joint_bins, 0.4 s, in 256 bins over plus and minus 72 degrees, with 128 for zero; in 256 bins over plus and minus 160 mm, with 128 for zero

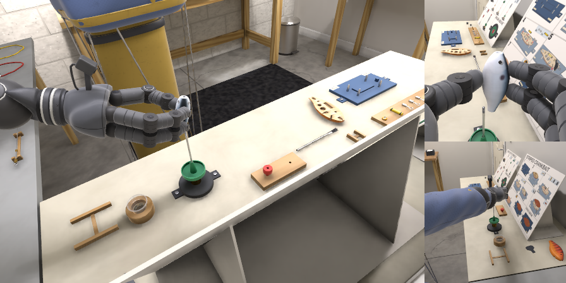R joints 59 66 -85 122 -9 11 151, 663 -94 225, 29 92 -28, 95 -30 0, 26, tips 0 -25 176, 15 23 178, -15 23 178. Torso joints 828. Base. Camera 1037 -197 484, -68 30 -66, 48 87 -10

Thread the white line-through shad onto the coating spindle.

108 127 128 132 166 121 118 18 128 128 128 128 128 128 128 128 128 128 128 128 128
